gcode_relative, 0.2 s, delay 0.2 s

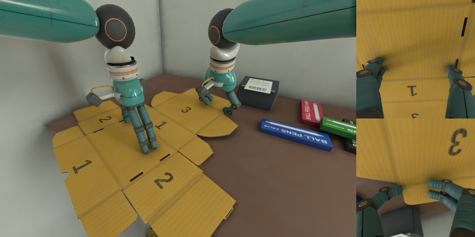R 644 -5 805, 32 -4 -95, 52 85 14, 46, tips 0 -33 131, 12 30 131, -12 30 131. L 478 200 796, 1 -1 -100, 65 76 0, 126, tips 0 75 146, 12 -73 147, -12 -73 147. Base. Head 13 34. Camera 193 19 1049, 81 19 -56, 23 -97 0

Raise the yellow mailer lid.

T1 G91 G1 X-11.3 Y5.1 Z32.4 A-3.6 B-6.2 C0.5 S28.3
T2 G91 G1 X0.0 Y0.0 Z0.0 A0.0 B0.0 C0.0 S116.3
T2 M100 (thumb) 0.0 -0.9 0.5
